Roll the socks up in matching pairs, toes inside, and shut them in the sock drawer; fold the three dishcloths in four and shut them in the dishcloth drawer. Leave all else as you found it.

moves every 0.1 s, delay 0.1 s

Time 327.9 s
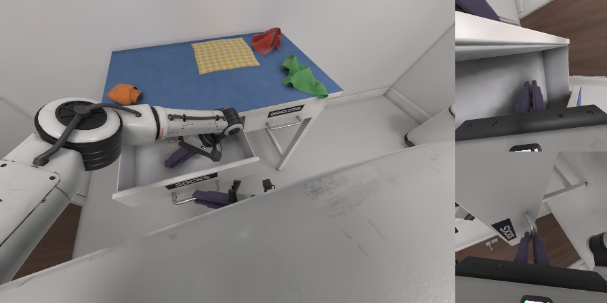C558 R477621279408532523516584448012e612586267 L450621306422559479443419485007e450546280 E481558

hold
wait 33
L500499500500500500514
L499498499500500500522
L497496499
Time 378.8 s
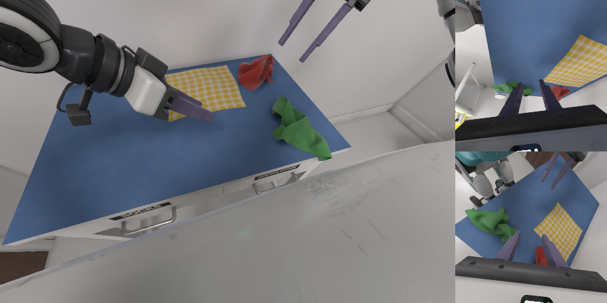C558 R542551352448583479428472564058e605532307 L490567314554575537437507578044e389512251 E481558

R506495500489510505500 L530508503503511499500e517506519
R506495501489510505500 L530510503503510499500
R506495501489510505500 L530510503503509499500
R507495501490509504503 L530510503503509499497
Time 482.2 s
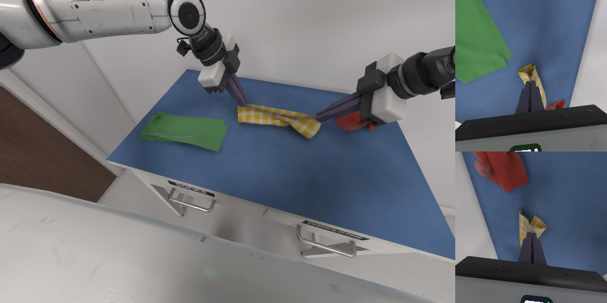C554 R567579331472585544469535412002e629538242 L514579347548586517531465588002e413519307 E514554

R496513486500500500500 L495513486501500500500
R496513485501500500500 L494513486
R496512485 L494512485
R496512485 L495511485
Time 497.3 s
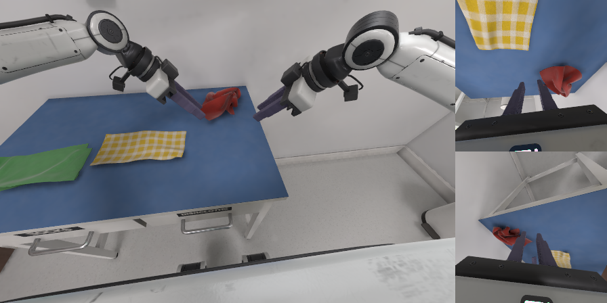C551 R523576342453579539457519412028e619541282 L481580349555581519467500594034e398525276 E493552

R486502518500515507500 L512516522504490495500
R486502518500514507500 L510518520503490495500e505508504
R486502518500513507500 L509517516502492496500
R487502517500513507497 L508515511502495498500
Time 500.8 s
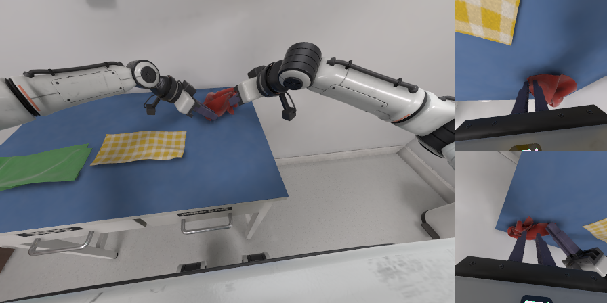C551 R508578362461567563415500447025e603548294 L489595363557574535448499586012e404535281 E493552

hold
hold
L501502499500500501497
hold
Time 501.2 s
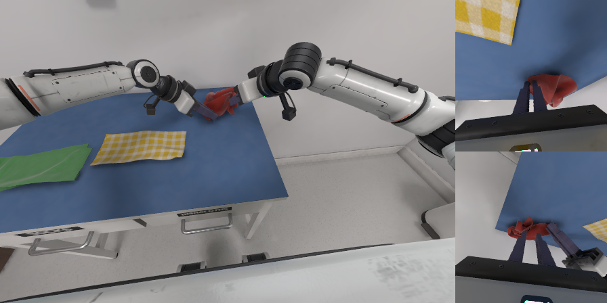C551 R508578362461567563415500447025e603548294 L489595363558574535448500586003e404535281 E493552

L500502499499500500505
hold
L500502499500500500497
hold
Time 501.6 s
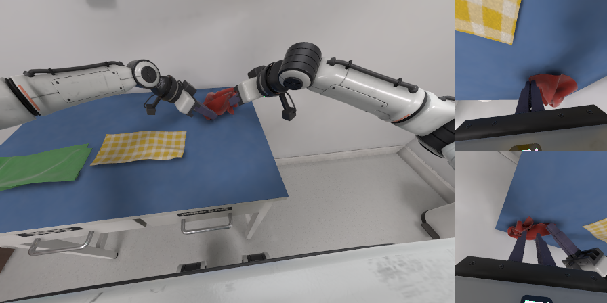C551 R508578362461567563415500447025e603548294 L489595363557574535448500585003e404534281 E493552

hold
L500502499499501500505
hold
L500502500499500501505
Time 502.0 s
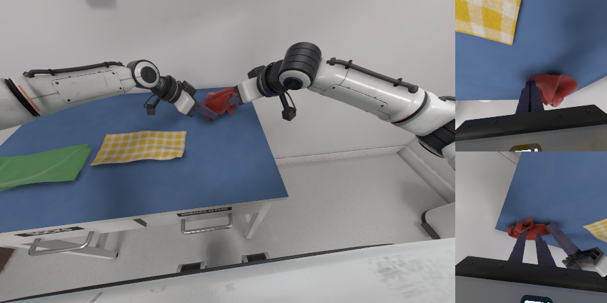C551 R508578362461567563415500447025e603548294 L489595363558574535449500586002e404535281 E493552

hold
hold
L500502500500500500500
hold
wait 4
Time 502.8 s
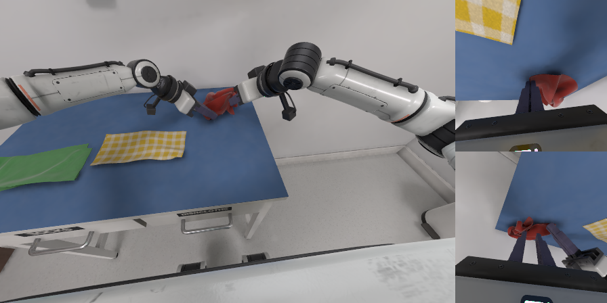C551 R508578362461567563415500447025e603548294 L489595363557574535448500586002e404534281 E493552

L499500499
L499497499
L498495499
L497494499
L495495498
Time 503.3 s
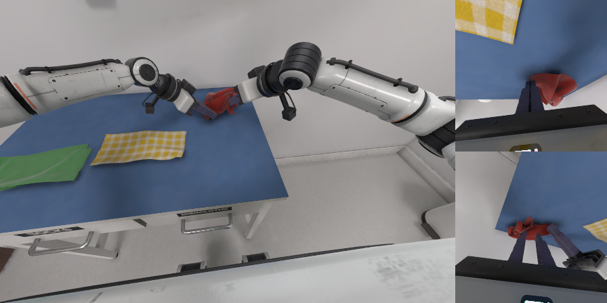C551 R508578362461567563415500447025e603548294 L488594363557574535448500586002e404534281 E493552

L493495497e494493496
L490496496
L488497495
L489498495
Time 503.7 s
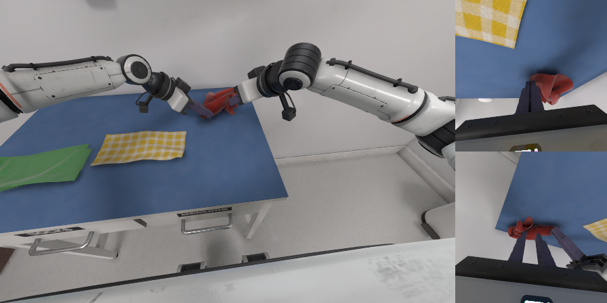C551 R508578362461567563415500447025e603548294 L484592361557574535448500586002e401532279 E493552

L491498496
L495499497
hold
hold
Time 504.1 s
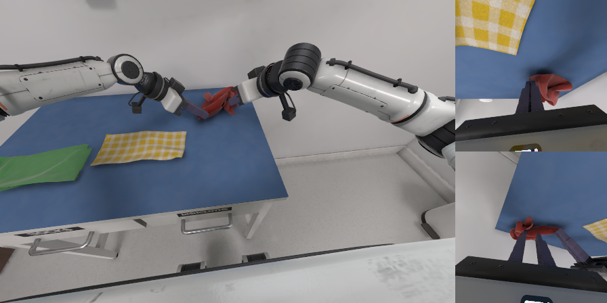C551 R508578362461567563415500447025e603548294 L481592360557574535448500586002e398532277 E493552

hold
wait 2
R499506503499503503500
R497512505498508506500
R496516507498510508500
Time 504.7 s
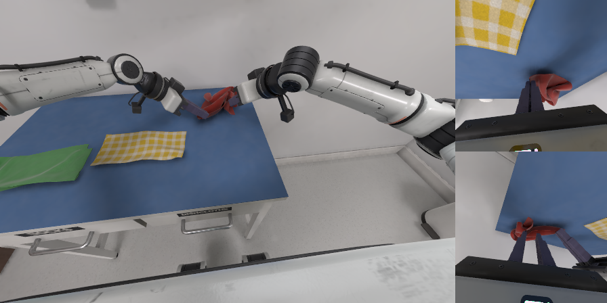C551 R507580363461567564413497450025e603549294 L481592360557574535448500586002e398532277 E493552

R495516508498511508500
R495516508498509507500
R495514508499506505500
R496512508499504503500
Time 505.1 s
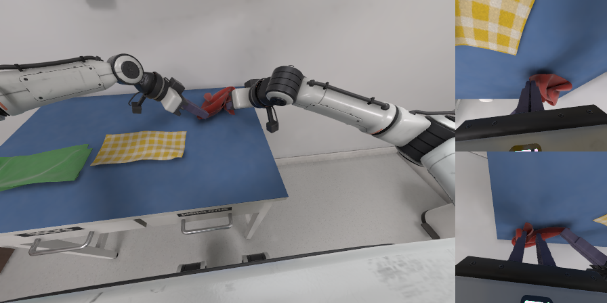C551 R505587367463565567408485464025e599555294 L481592360557574535448500586002e398532277 E493552

R496510508
R495509508
R496508508
R496507508
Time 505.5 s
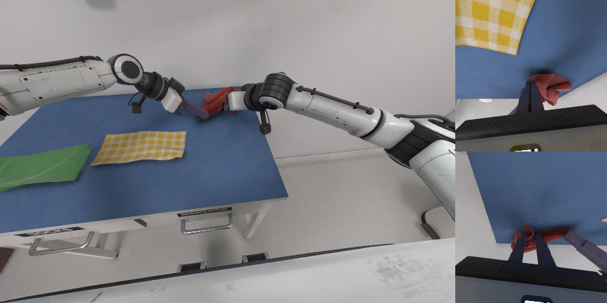C551 R503592371464565567407484466025e596558295 L481592360557574535448500586002e398532277 E493552

R496506508
R497505506
R498504504
R499502502
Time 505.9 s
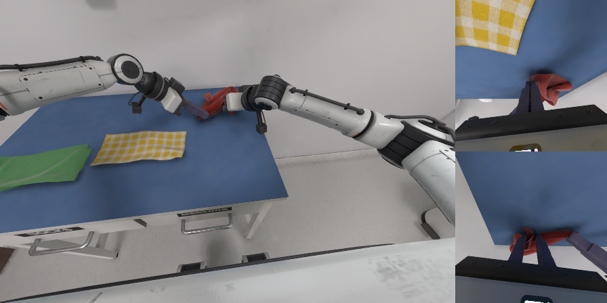C551 R502594373464565567407484466025e594559296 L481592360557574535448500586002e398532277 E493552

R499500501501500500497
R500500500500500500508
hold
hold
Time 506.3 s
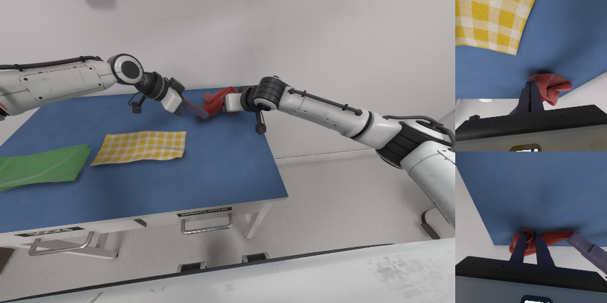C551 R501595374464564568407484466022e593560296 L481592360557574535448500586002e398532277 E493552

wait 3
R500500500500500500496
hold
R500500500500500500496
hold
R500500500500500500496
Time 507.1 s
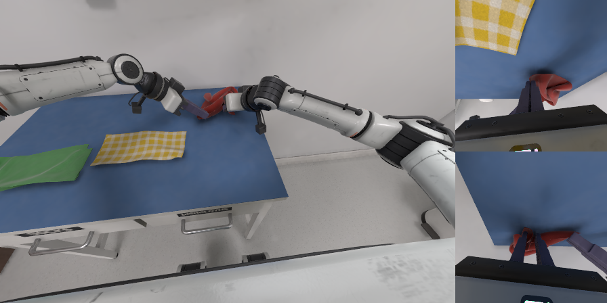C551 R501595374464564567407484466022e593560296 L481592360557574535448500586002e398532277 E493552

hold
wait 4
R500500500500500500496
hold
R500500500500500500497
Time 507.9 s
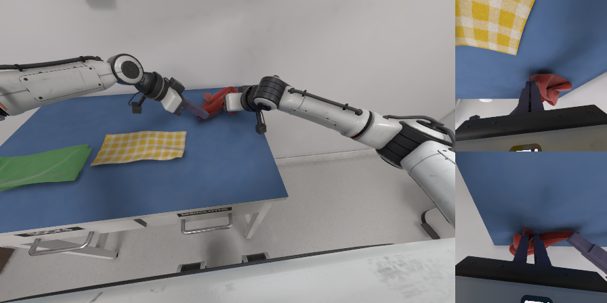C551 R501595374464564567407484466014e593560296 L481592360557574535448500586002e398532277 E493552

hold
hold
hold
R500500500500500500497
hold
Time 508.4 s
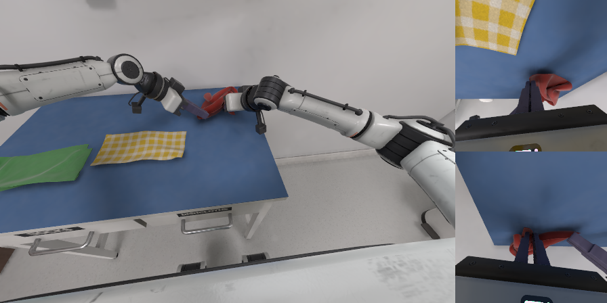C551 R501595374464564567407484466011e593560296 L481592360557574535448500586002e398532277 E493552

hold
hold
R500499500500500500497
hold
hold
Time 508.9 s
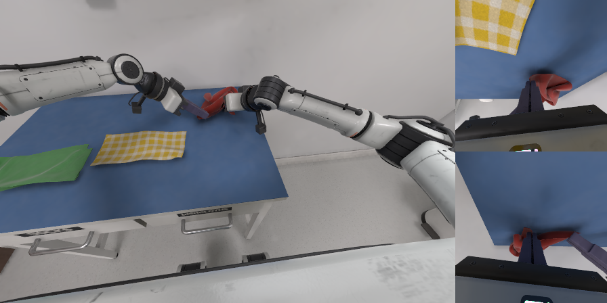C551 R501594374464564567407484466002e593560296 L481592360557574535448500586002e398532277 E493552

hold
hold
R500500500500500500505
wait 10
R501496499501497497500 L499497500501501500500
R503492497502495495500 L498493499501502501500
R504490497502493493500 L498491498502502501500
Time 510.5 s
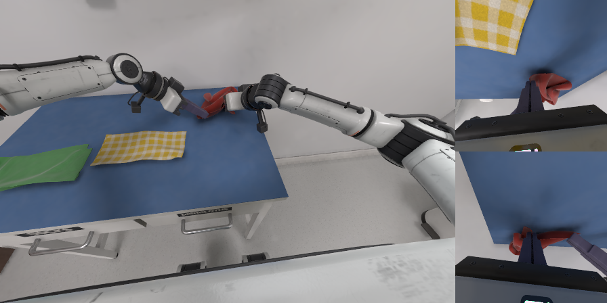C551 R502593374464565567408487463002e593559296 L481591360557574535449499586002e398532277 E493552

R505489496502492492500 L498490498502503501500
R506488496502491492500e507484501 L497489498502503501500
R506487496502491492500 L497489498503503501500
R506487496503491491500 L497489498503503501500
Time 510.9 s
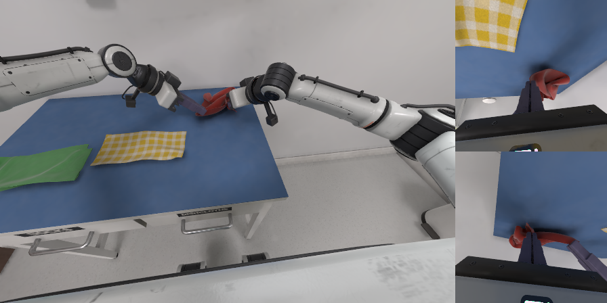C551 R504589372464566565412497453002e596553297 L480587359557574535452496588002e396530276 E493552

R507488495503491491500 L497489498502503502500
R507487495503490491500 L498488497502504502500
R508486495502490490500 L498488497503504501500
R509486494502490489500 L497488496503503501500
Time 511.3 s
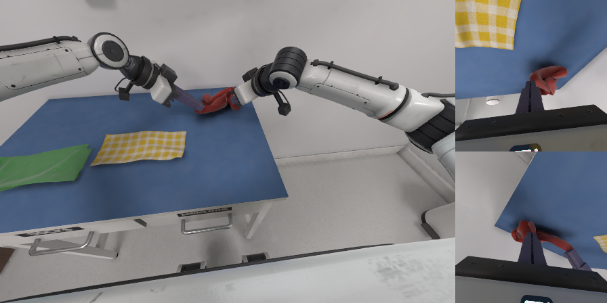C551 R507582370463569563422513440002e599548296 L479581358557574535458490590002e395528275 E493552

R508485493503489489500 L496487496503503502500
R508485493503489490500 L497486496504504502500
R509485493503489490500 L498486496503504501500e496492495
R508484492503489490500 L497485496503504501500
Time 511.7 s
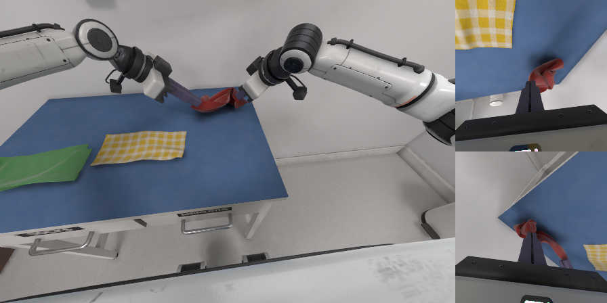C551 R511575367465572560436528429002e602542296 L477575356558573536463485592002e393527273 E493552

R507483491503490490500 L496484495503504502500
R507482491503490490500 L497483494503504502500
R507481491503490490500 L498481494504505502500
R506479490503489490500 L497480493504505502500
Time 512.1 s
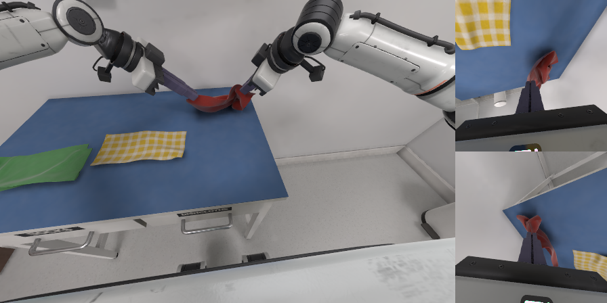C551 R514569363466574558451539422002e604536295 L476569354558573536468480593002e391523270 E493552

R506478488503489489500e502483498 L497478492504505502500
R506477488503489489500e501482498 L497477490504505502500
R506477488503490489500e500482498 L498477490504505502500
R506477488502490490500 L498477490504504502500
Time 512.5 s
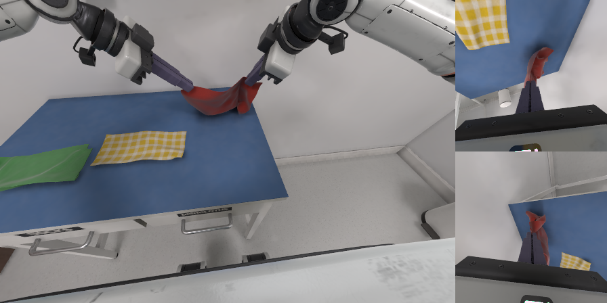C551 R517559358469576557473550418002e605529294 L475559350558573536476473593002e389520268 E493552

R505477488502491492500 L498477490503504502500
R504478489502492493500 L498478491503504502500e498489494
R503480489502494494500 L499479491502503501500
R502480489502495495500 L499480490502502501500
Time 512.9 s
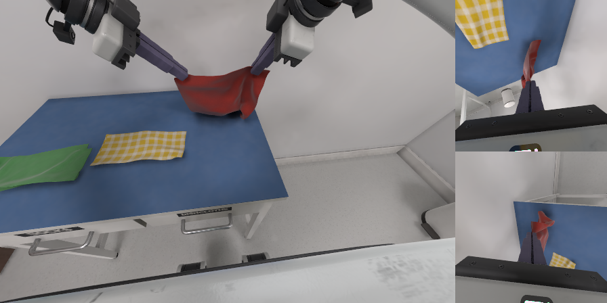C551 R520547352472578555493556417002e605523293 L474548345558573537483467593002e388516265 E493552

R502480489501496495500 L499481490
R502481489501496496500 L500481490501502500500
R502481489501496497500 L500480490501502500500
R502481490501497497500 L500481490501501501500
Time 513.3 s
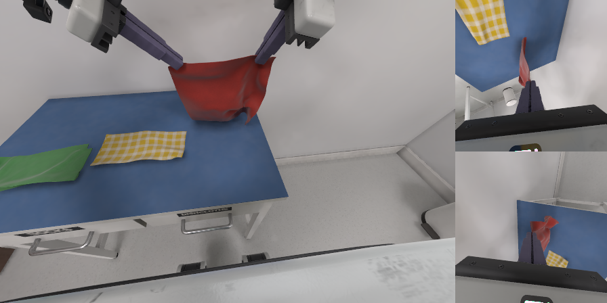C551 R521539347473579555502558418002e604518292 L474539341559572537486464592002e387513262 E493552

R502482490500498497500 L500482490501501501500
R502484491500498498500 L500484491e500491495
R502486492501498498500 L500486492500501500500e500491495
R501488493501498498500 L501488494
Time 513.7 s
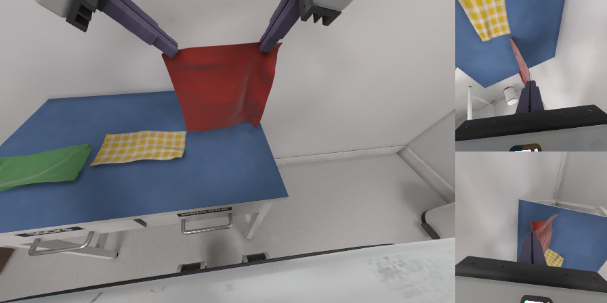C551 R521531343474579555507558419002e603514291 L474531336559572537487463592002e386509260 E493552

R501491495 L500491496501501500500
R501495497500499499500 L500496497
R500499499
L500500500
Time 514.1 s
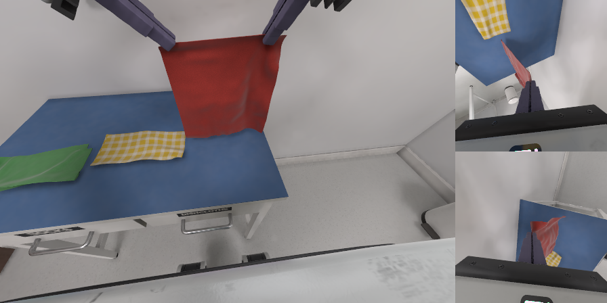C551 R522528341474580555510559420002e603511291 L474528335559572537488463592002e386508259 E493552

hold
hold
hold
hold
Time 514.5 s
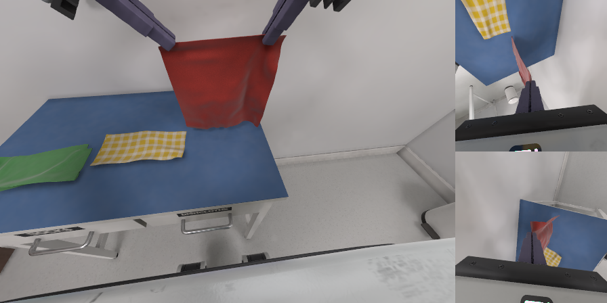C551 R522528341474580555510559420002e603511291 L474528335559572537488463592002e386508259 E493552

hold
hold
hold
hold
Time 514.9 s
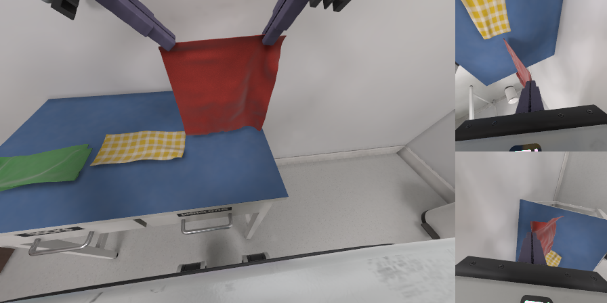C551 R522528341474580555510559420002e603511291 L474528335559572537488463592002e386508259 E493552

hold
hold
hold
hold
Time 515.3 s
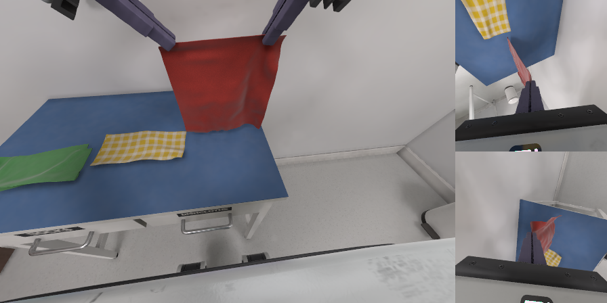C551 R522528341474580555510559420002e603511291 L474528335559572537488463592002e386508259 E493552

hold
hold
hold
hold
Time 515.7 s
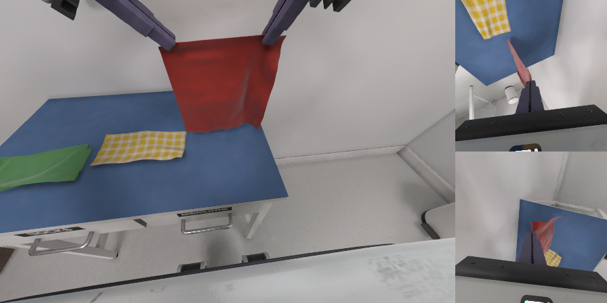C551 R522528341474580555510559420002e603511291 L474528335559572537488463592002e386508259 E493552

hold
hold
hold
hold
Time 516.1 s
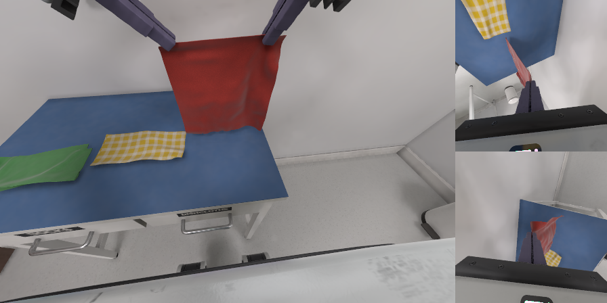C551 R522528341474580555510559420002e603511291 L474528335559572537488463592002e386508259 E493552

hold
hold
hold
hold
